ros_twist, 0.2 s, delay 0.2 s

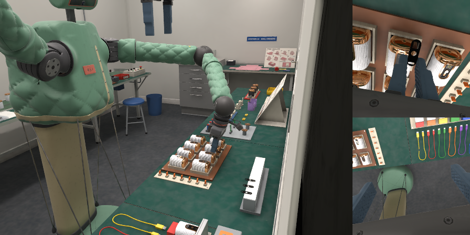R 675 -401 615, 0 0 -100, 0 -100 0, 110. L 744 0 93, -20 1 -98, -8 -100 0, 13. Camera 958 -1064 624, -33 89 -33, 94 34 -3

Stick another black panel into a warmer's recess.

right_twist: {linear: {x: 0.001, y: -0.003, z: -0.002}, angular: {x: 0.00, y: 0.00, z: 0.00}}
right_gripper: {position: 0.110}
left_twist: {linear: {x: -0.012, y: 0.011, z: 0.002}, angular: {x: 0.00, y: 0.02, z: 0.00}}
left_gripper: {position: 0.010}
